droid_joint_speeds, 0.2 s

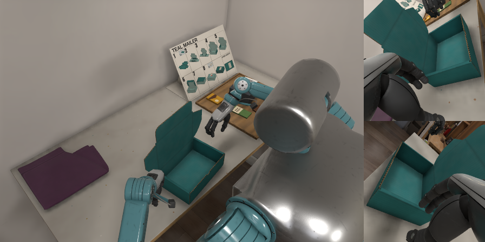R joints 35 52 -29 101 92 -74 -52, 442 -246 941, 1 9 -100, 22 97 9, 44, tips 15 18 125, 21 77 126, 4 77 126. L joints 28 48 -29 132 60 -72 -1, 389 153 974, 5 -7 -100, -58 81 -9, 60, tips 15 -9 124, 21 -84 125, 4 -84 125. Torso joints 345. Base. Camera -54 513 1818, 50 -54 -67, -73 -68 0

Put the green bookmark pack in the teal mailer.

[-0.48, 0.55, 0.21, 0.52, -0.51, 0.85, 1.43, 0.23, 0.005, -0.051, 0.000, 0.000, 0.051, 0.001, 0.000, 0.051, 0.001, 0.00, 0.00, 0.00, 0.00, -0.01, 0.00, 0.00, 0.38, 0.000, 0.000, 0.000, 0.000, 0.000, 0.000, 0.000, 0.000, 0.000, 0.001, 0.000, 0.000, 0.00]
